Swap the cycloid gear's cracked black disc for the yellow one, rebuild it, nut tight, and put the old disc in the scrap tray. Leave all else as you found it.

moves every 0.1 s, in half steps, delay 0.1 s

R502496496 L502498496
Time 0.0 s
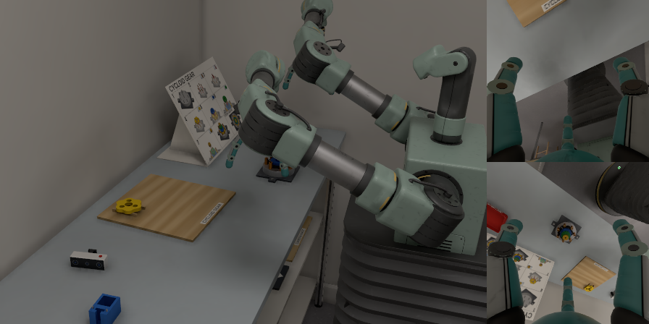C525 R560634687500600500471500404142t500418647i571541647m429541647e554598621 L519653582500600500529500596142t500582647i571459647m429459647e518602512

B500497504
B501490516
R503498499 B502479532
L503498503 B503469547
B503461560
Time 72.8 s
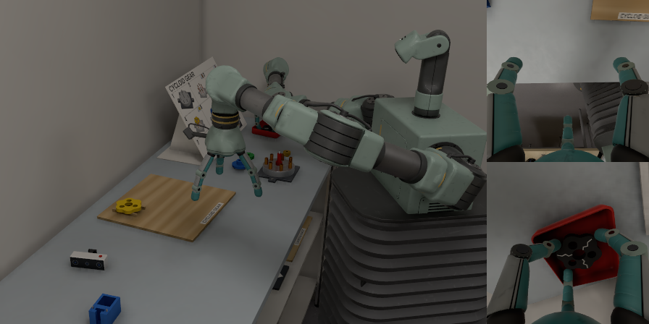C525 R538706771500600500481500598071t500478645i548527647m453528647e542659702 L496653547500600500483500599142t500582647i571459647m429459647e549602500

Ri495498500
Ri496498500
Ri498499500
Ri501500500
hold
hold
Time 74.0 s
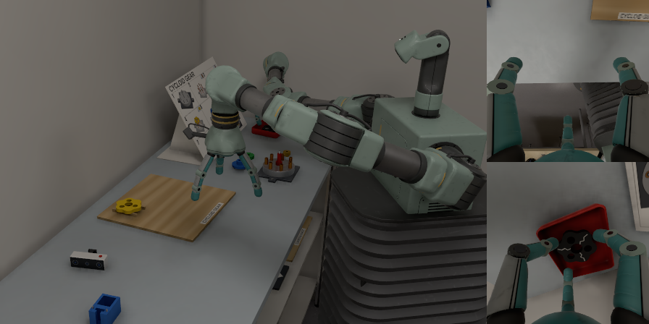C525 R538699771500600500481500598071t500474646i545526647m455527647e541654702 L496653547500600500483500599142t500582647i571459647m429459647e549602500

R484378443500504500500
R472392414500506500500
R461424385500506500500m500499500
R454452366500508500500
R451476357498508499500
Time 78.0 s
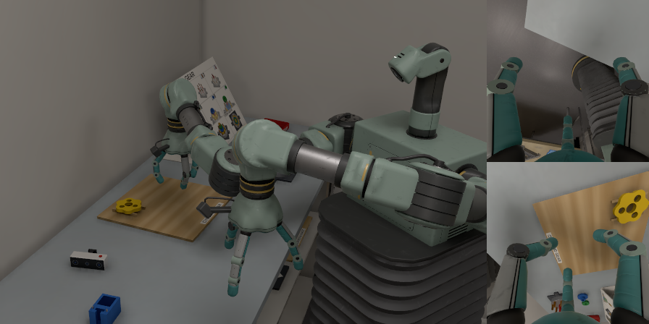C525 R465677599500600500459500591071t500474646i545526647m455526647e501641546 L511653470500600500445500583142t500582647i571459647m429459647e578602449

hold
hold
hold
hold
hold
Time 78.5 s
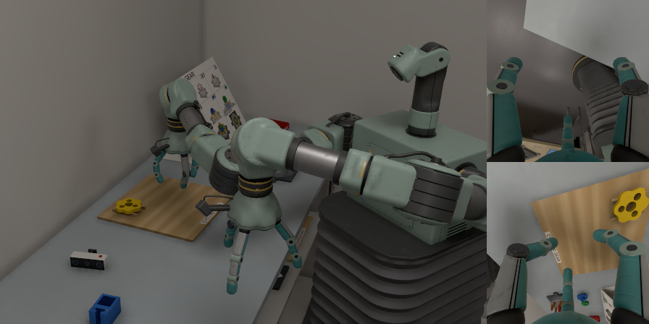C525 R465677600500600500459500591071t500474646i545526647m455526647e502642546 L511653471500600500445500583142t500582647i571459647m429459647e578603450

R491494505500492500500
R476492509500480500500
R453492517500454500500
R433494523500426500500
R420496528500402500500
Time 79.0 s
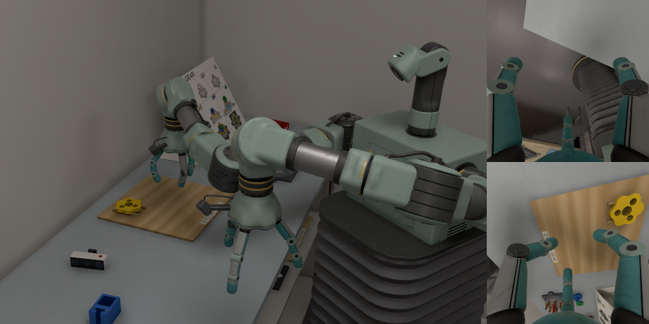C525 R462676601500600500451500587071t500473646i545526647m455526647e500641548 L511653471500600500445500583142t500582647i571459647m429459647e578602450

R412496531499386502500
R408496532499378502500
R408498532499378502500
R410508531499384502500e466474577
R416522529499398502500e469488576
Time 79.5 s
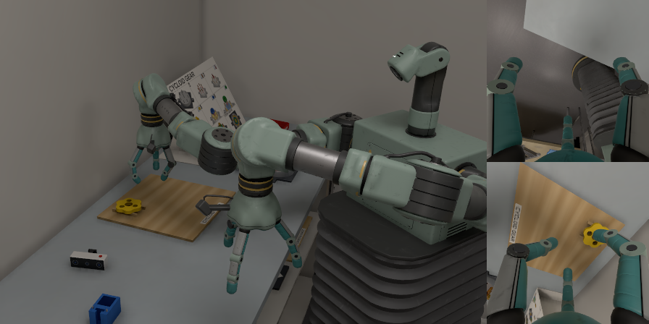C525 R445676607501600500406501535071t500473646i545526647m455526647e494635560 L511653471500600500445500583142t500582647i571459647m429459647e578602450

R431542524499424502500
R446556518501452503500
R468558512
R485550504
R495530502
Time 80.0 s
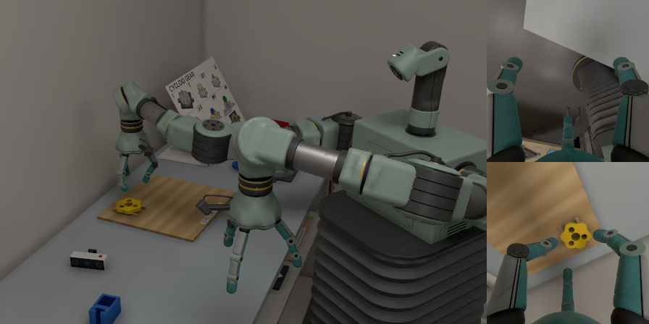C525 R432684612501600500401501487071t500473646i545526647m455526647e489636571 L511653471500600500445500583142t500582647i571459647m429459647e578602450

R500514500499500502500
hold
R504498500
hold
hold
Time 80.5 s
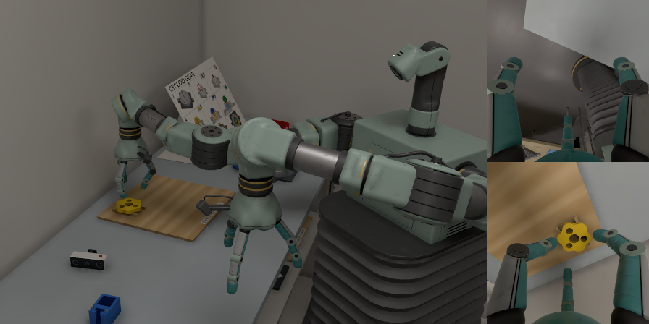C525 R431688612500600500401500486071t500473646i545526647m455526647e488639572 L511653471500600500445500583142t500582647i571459647m429459647e578602449

R504506500
R504520500
R504538500
R505550498
R505554498
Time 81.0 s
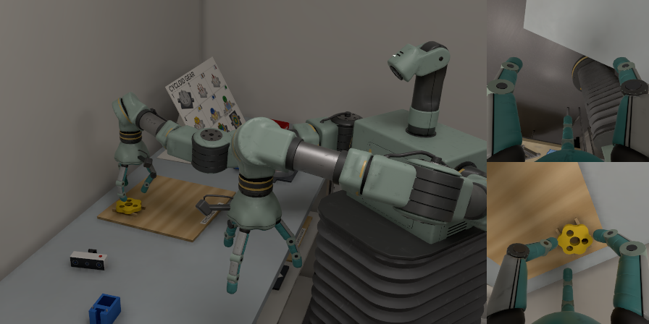C525 R431692612500600500401500486071t500473646i545526647m455526647e488641572 L511653471500600500445500583142t500582647i571459647m429459647e578602449

R505552498
R504542500
R504530500
R504518500
hold
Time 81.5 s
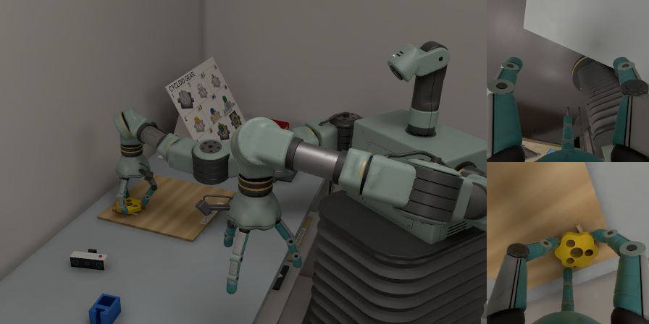C525 R431701612500600500401500486071t500473646i545526647m455526647e489649571 L511653471500600500445500583142t500582647i571459647m429459647e578602449

hold
hold
hold
Rt500504500i496498500m504498500
hold
Rt500504500i495498500m504498500
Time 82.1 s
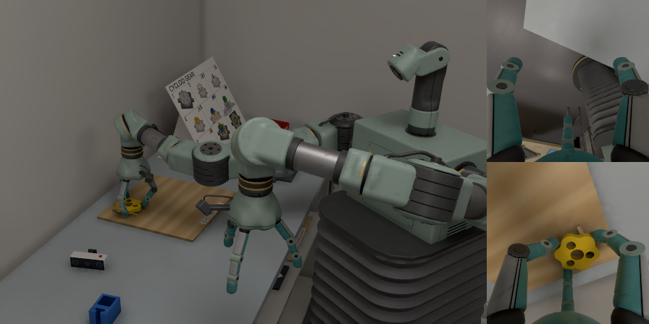C525 R431702612500600500401500486070t500474646i545525647m455526647e489650571 L511653471500600500445500583142t500582647i571459647m429459647e578602449

Rt500504500i500501500m500501500
Rt500504500
Rt500502499i496498500m504498500
Rt500503498i490494499m510494499
Rt500506497i485491498m514491498
R502494501t500507497i487493498m513493498
R504480502
R505460502
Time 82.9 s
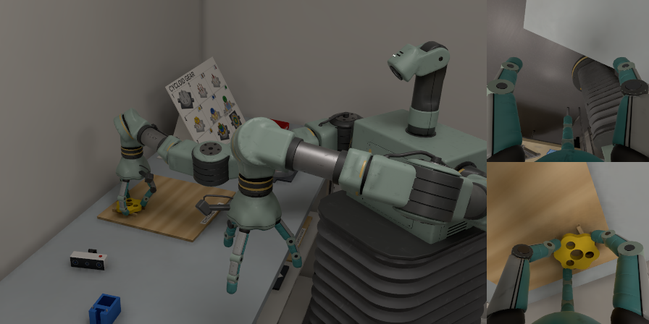C525 R431702612500600500401500486063t500479646i542524647m457524647e489650571 L511653471500600500445500583142t500582647i571459647m429459647e578602449

R513432506
R523410512
R547404527500506500500
R571412542500516500500
R596436559500534500500e508448482
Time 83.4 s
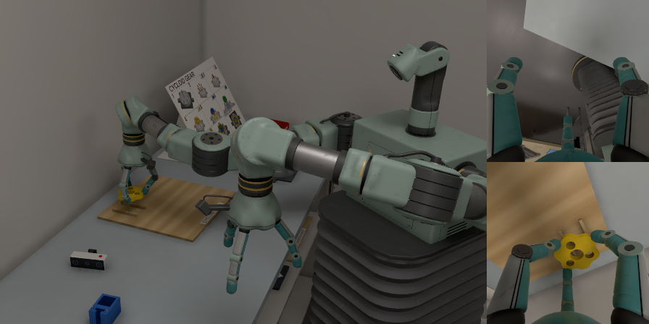C525 R434691613500600500401500486063t500479646i542524647m457524646e489641570 L511653471500600500445500583142t500582647i571459647m429459647e578602449

R613462571500548500500
R623480578501560498500
R629492580501568498500
R631494581501570498500
R631498581501572498500
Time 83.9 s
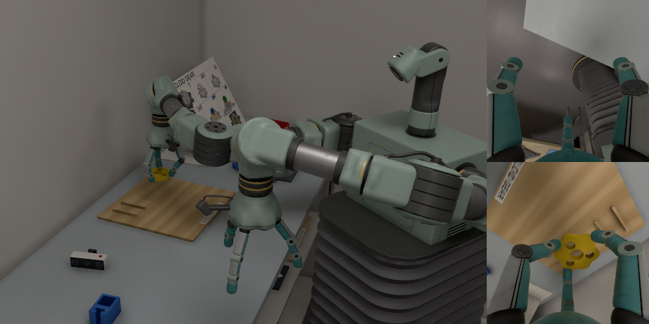C525 R451683625499600500401499511063t500479646i542524647m457524646e490635568 L511653471500600500445500583142t500582647i571459647m429459647e578603450

R630498583501572498500i487495498m513495498
R630498583500572500500
R628496582500572500500
R629496580500570500500e482502566
R629496580498570499500e482498577
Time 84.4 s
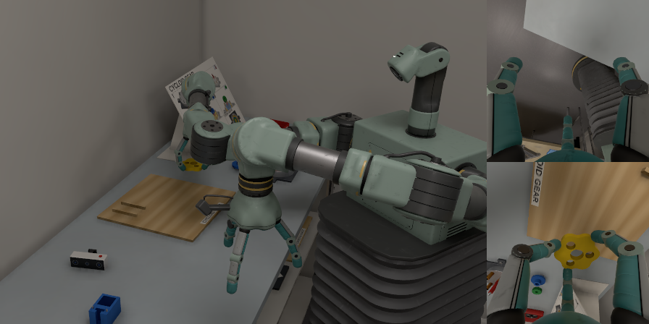C525 R477683642499600500419499558063t500479646i542524647m457524646e488636574 L511653471500600500445500583142t500582647i571459647m429459647e578603450

R629496580499570497500e482500586
R631498581501572498500e484504596
R629498580501572498500e488506604
R629498580500572500500e493506617
R629496580500570500500
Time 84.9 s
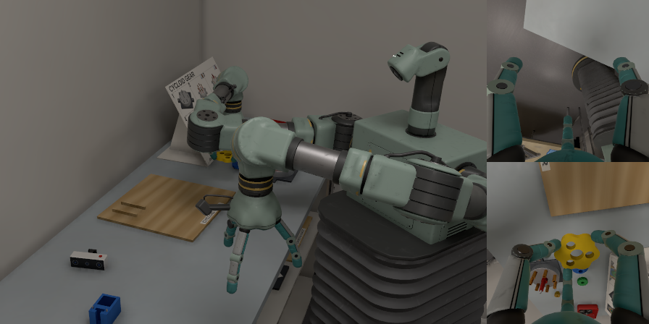C525 R501683657500600500454500589063t500479646i542524647m457524646e484635592 L511653471500600500445500583142t500582647i571459647m429459647e578603450

R629496580500570500500
R627496579501570498500
R617498573501572498500
R605498565501570498500
R584498552500562500500
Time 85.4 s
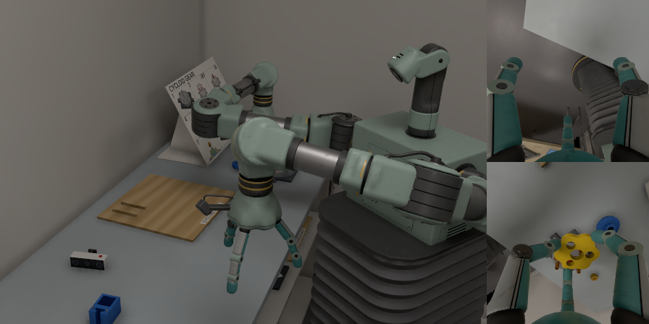C525 R524683673500600500498500600063t500479646i542524647m457524646e485637617 L511653471500600500445500583142t500582647i571459647m429459647e578603450

R566500540500552500500m514496498
R542506525502534501500
R525514513503520499500
hold
R506508501
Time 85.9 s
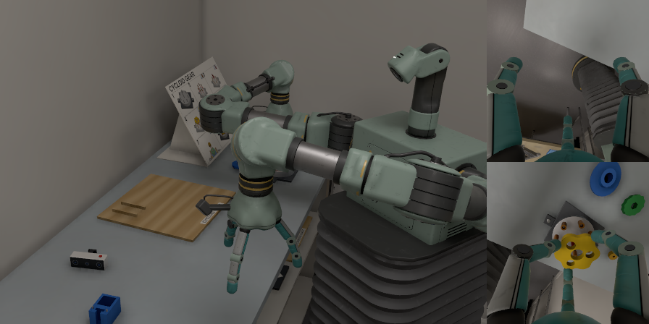C525 R536684680500600500530500595063t500480646i543524646m458525646e489640632 L511653471500600500445500583142t500582647i571459647m429459647e578603450

hold
hold
hold
R502496501499500502500
hold
Rt500505498i486496498m513494498
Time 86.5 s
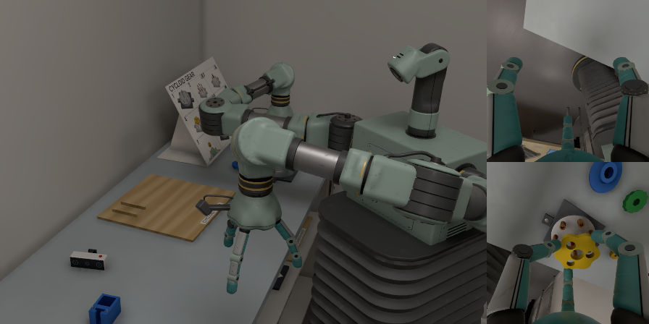C525 R536686681500600500532500595063t500480646i543524646m458525646e489642632 L511653471500600500445500583142t500582647i571459647m429459647e578603450

R503498499
hold
R505504498500502500500
R507512499500504500500
R507522499
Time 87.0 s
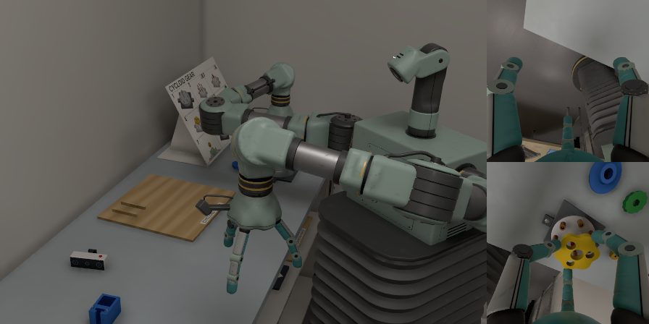C525 R536686681500600500532500595063t500480646i542524646m458524646e489641632 L511653471500600500445500583142t500582647i571459647m429459647e578603450

R507532499
R504532500
R503528499
R503518499
hold
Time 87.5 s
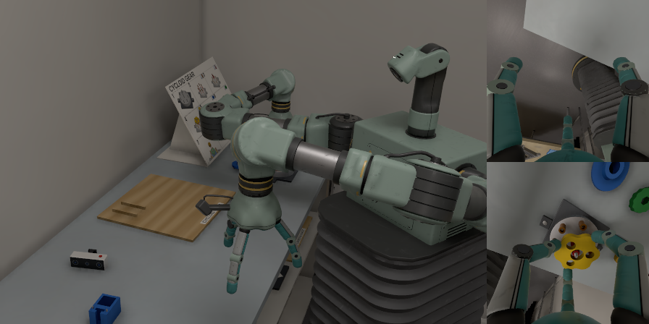C525 R537692680500600500533500594063t500480646i542525646m458524646e490646632 L511653471500600500445500583142t500582647i571459647m429459647e578603450

hold
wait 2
R503498499
R504504502500498500500
R504508502i486495498m514496498
R504510502
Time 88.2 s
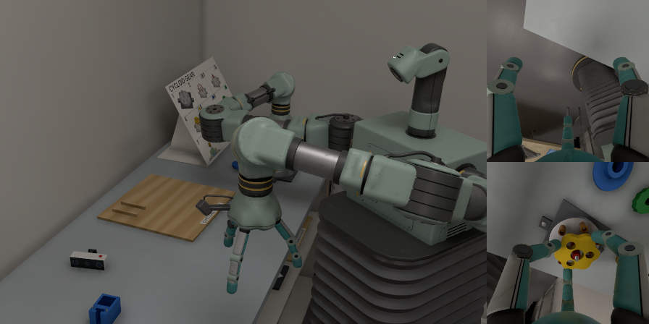C525 R537693680500600500533500594063t500480646i542525646m458524646e490647632 L511653471500600500445500583142t500582647i571459647m429459647e578603450

R504512502
R504512502
R503496499
hold
hold
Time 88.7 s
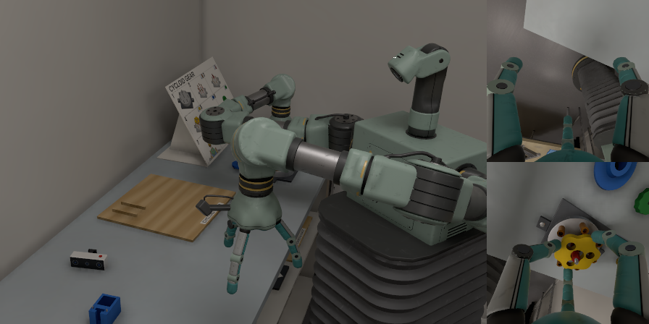C525 R537695681500600500532500595063t500480645i542524646m458525646e490649632 L511653471500600500445500583142t500582647i571459647m429459647e578603450

hold
hold
hold
hold
hold
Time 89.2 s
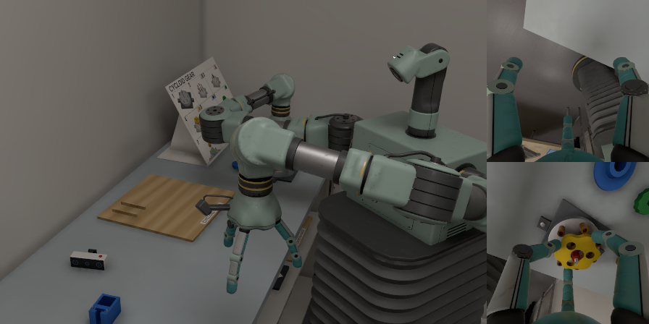C525 R537695681500600500532500595063t500480645i542525646m458525646e490648632 L511653471500600500445500583142t500582647i571459647m429459647e578603450

R504498500
R506500501
hold
R503502503
hold
R497500501
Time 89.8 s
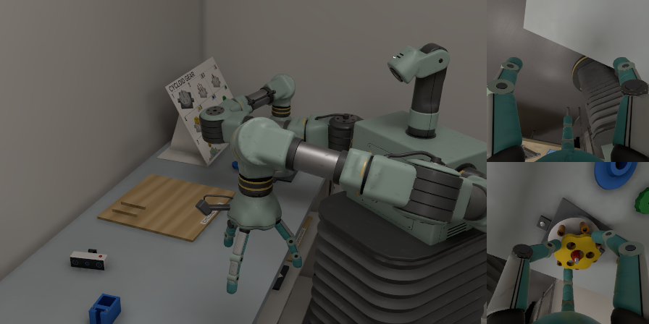C525 R537695681500600500532500595063t500480646i542525646m458525646e490648633 L511653471500600500445500583142t500582647i571459647m429459647e578603450

R498500499
R498500495
R500502496
R502502495
R506500496
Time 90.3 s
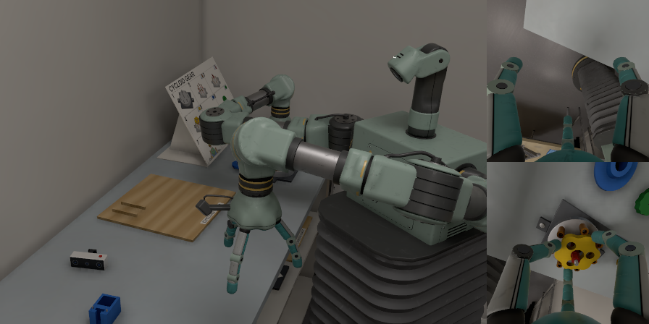C525 R537695681500600500532500595063t500480646i542525646m457525646e490649632 L511653471500600500445500583142t500582647i571459647m429459647e578603450

R507500499
hold
R504500502
hold
hold
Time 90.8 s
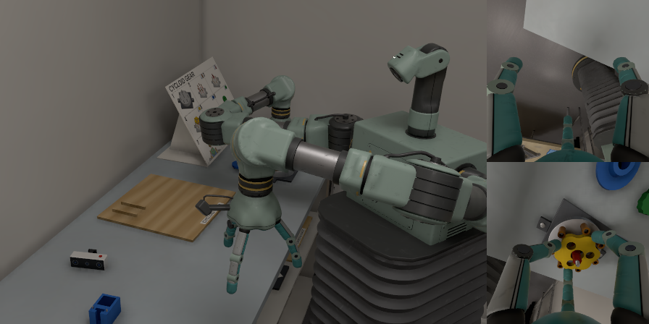C525 R537696680500600500532500595063t500480646i542525646m457525646e490649632 L511653471500600500445500583142t500582647i571459647m429459647e578603450

Rt500504499
hold
hold
R502498501
R502502501
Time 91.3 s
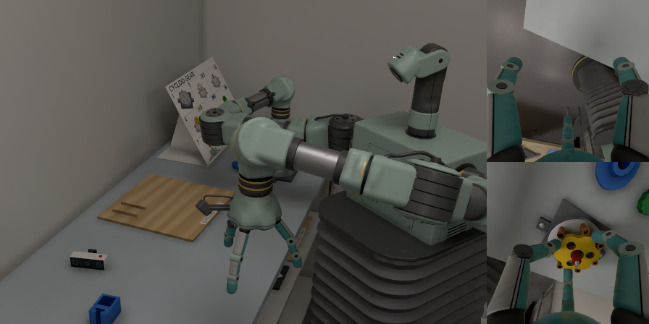C525 R537696681500600500532500595063t500479646i542525646m457525646e490650632 L511653471500600500445500583142t500582647i571459647m429459647e578603450

R502504501
R503508499
R503508499
R503508499
R503508499
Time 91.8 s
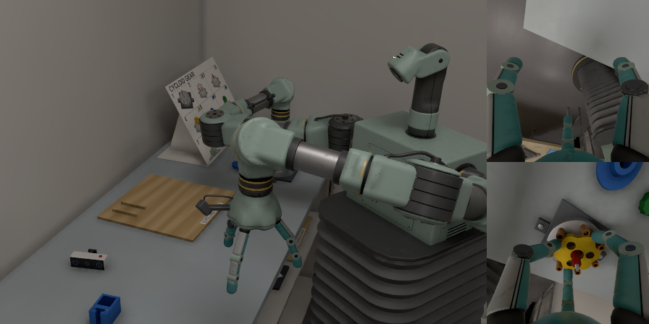C525 R537698681500600500532500595063t500479646i542525646m457525646e490651632 L511653471500600500445500583142t500582647i571459647m429459647e578603450

R503508499
R503508499
hold
hold
hold
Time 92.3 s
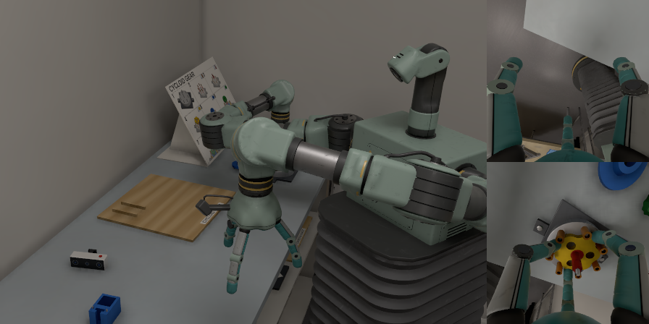C525 R537700681500600500532500595063t500479646i542525646m458525646e490652632 L511653471500600500445500583142t500582647i571459647m429459647e578603450

hold
hold
hold
R502500501
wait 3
Rt500495500i506503500m494503500
Rt500497499
Rt500497499i506504500m494504500
R503500499t500498500i506504500m494504500
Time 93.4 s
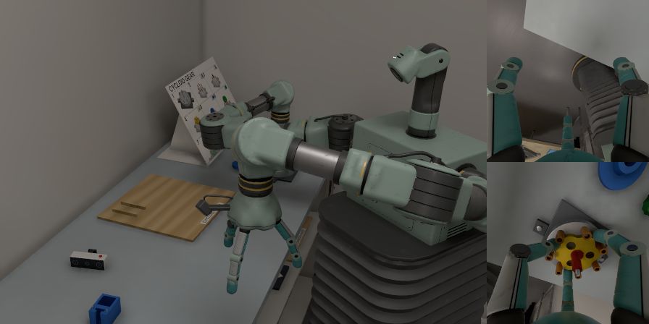C525 R537700681500600500532500595070t500476645i546526646m454526646e490653632 L511653471500600500445500583142t500582647i571459647m429459647e578603450

Rt500499501i506504500m495504500
Ri505504500
Rt500501500i500501500m500501500
Ri498499500m503498500
Rt500502500i497498500
Ri498498500m503497500
Rt500502501m505496501
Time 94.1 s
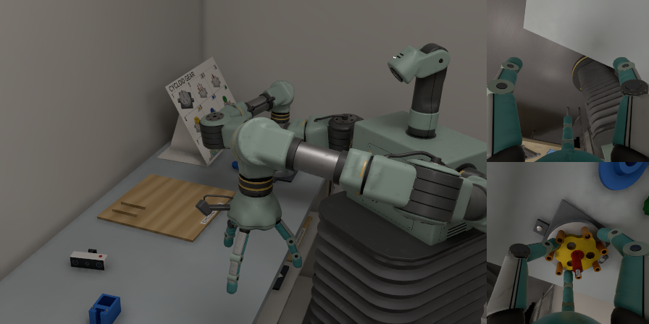C525 R537700681500600500532500595077t500476646i550529646m450530646e490653632 L511653471500600500445500583142t500582647i571459647m429459647e578603450

Rt500501501m505495500
Rt500499501
Rt500498500m505496500
R502498501t500496500i496497500m504499500
R502484501i489494500m510495500
R502468501i499500500m511495500
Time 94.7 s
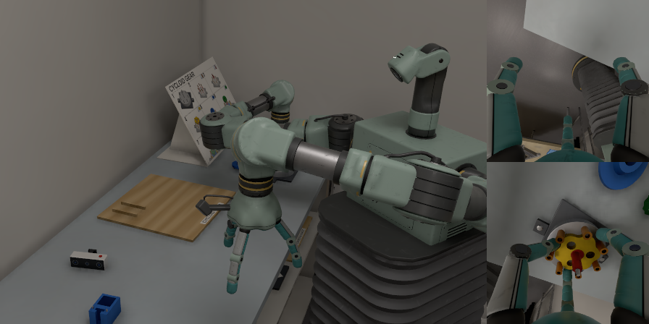C525 R537700681500600500532500595071t500476646i549528646m455525646e490653632 L511653471500600500445500583142t500582647i571459647m429459647e578603450

R503448499t500502499i499500500m502500500
R503434499t500506498i495497500m505498499
R500422500500496500500t500509498i490494500m509497499
R495418502500488500500t500506498i488493499m511494498
R476430509500466500500i490494499m510495499
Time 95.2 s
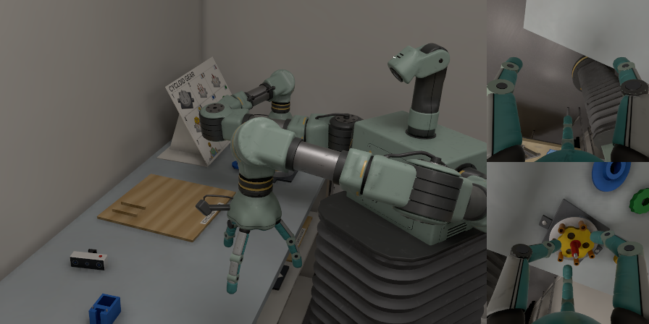C525 R537690681500600500532500595054t500481645i539523646m465520646e490646632 L511653471500600500445500583142t500582647i571459647m429459647e578603450

R456448516500442500500t500492502i497498500m503498501
R436470522500416500500t500491503i492496501m507496502
R422484525500398500500i491495501m502499501
R416492527499388502500i491495501m504498501
R412496527499386502500i496497500m504498500
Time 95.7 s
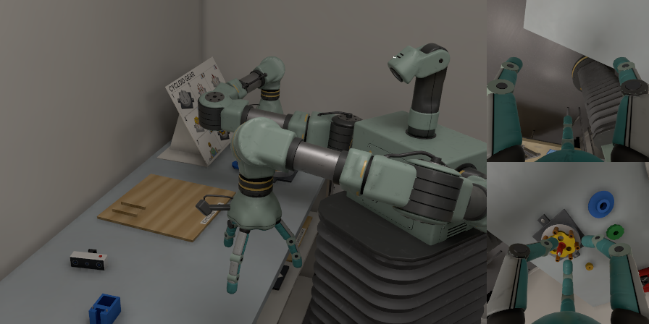C525 R528682684500600500495500600044t500474646i528517647m473515647e488636629 L511653471500600500445500583142t500582647i571459647m429459647e578603450

R412498527499388502500t500501499i499499499m502499499
R414502528502396501500t500499500i499499500m502499500
R422514525502418501500t500499500m501499500e496490483
R437530520502444501500
R458538512
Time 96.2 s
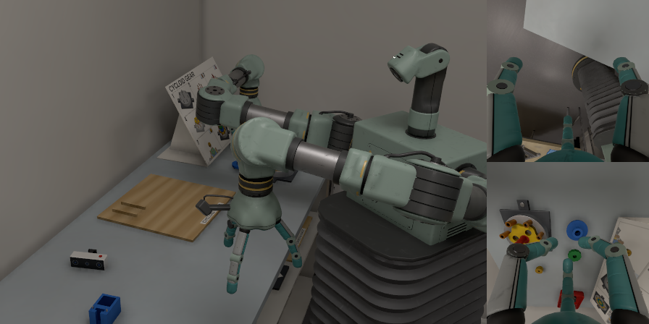C525 R510683689500600500429500570038t500473646i524514647m476514647e488631625 L511653471500600500445500583142t500582647i571459647m429459647e578603450

R477536507i499500500
R492524503
hold
hold
hold
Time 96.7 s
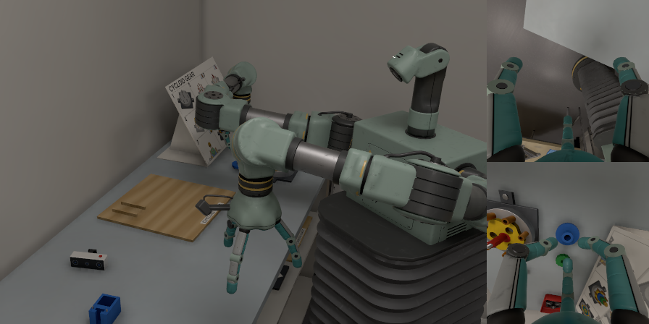C525 R506689691500600500423500564037t500473646i523513647m477513647e487634624 L511653471500600500445500583142t500582647i571459647m429459647e578603450

hold
R504514502
R504532502
R505554504
R505564504
R505562502
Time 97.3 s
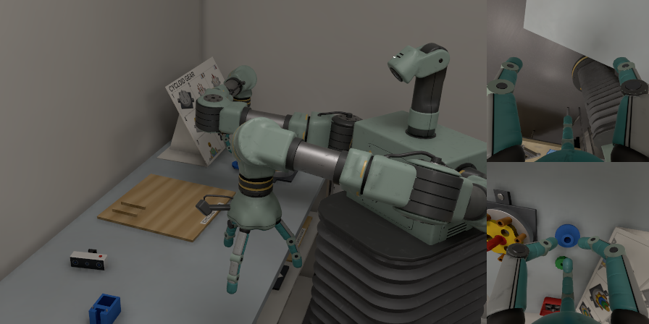C525 R506693691500600500423500564037t500473646i523513647m477513647e487637624 L511653471500600500445500583142t500582647i571459647m429459647e578603450

R504550502
R504530500
R503514499
hold
hold
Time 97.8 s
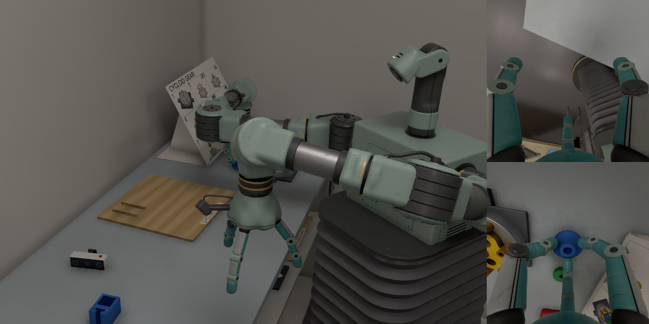C525 R506702691500600500423500564037t500473646i523513647m477513647e487644625 L511653471500600500445500583142t500582647i571459647m429459647e578603450

hold
Rt500504500i496498500m504498500
Ri496497500
Rt500505500i495497500m504498500
Rt500505500i495497500m504498500
Rt500505500i495497500m504498500
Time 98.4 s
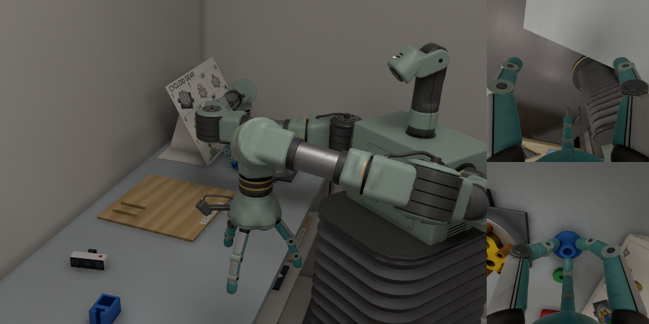C525 R506703691500600500423500564029t500477646i519511647m480511647e487645625 L511653471500600500445500583142t500582647i571459647m429459647e578603450

Rt500505500i495497500m504497500
Rt500502500i495497500m505497500
Rt500503498i495497497m505497497
Rt500507496i490494494m510494494
Rt500511495i486492491m514492492
